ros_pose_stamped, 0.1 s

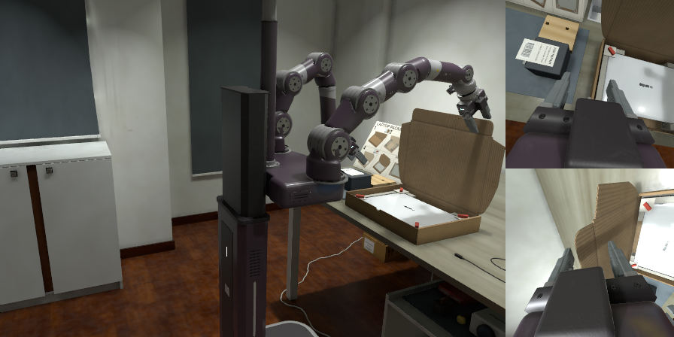R 724 -162 416, 62 2 -78, -78 -5 -62, 66. L 498 238 202, 75 5 -66, 7 -100 0, 70. Base. Camera -620 -1229 662, 37 89 -27, 92 -38 1
right_pose: {position: {x: 0.7243, y: -0.1624, z: 0.4158}, orientation: {x: -0.688, y: 0.647, z: -0.231, w: 0.234}}
right_gripper: {position: 0.0661}
left_pose: {position: {x: 0.4985, y: 0.2378, z: 0.2018}, orientation: {x: -0.911, y: -0.034, z: -0.410, w: 0.014}}
left_gripper: {position: 0.0700}
base: {forward: 0.0000, left: 0.0000, turn_left: 0.000}

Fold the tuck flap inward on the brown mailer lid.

right_pose: {position: {x: 0.7509, y: -0.1616, z: 0.3905}, orientation: {x: -0.683, y: 0.648, z: -0.238, w: 0.239}}
left_pose: {position: {x: 0.4985, y: 0.2376, z: 0.2020}, orientation: {x: -0.911, y: -0.034, z: -0.411, w: 0.014}}
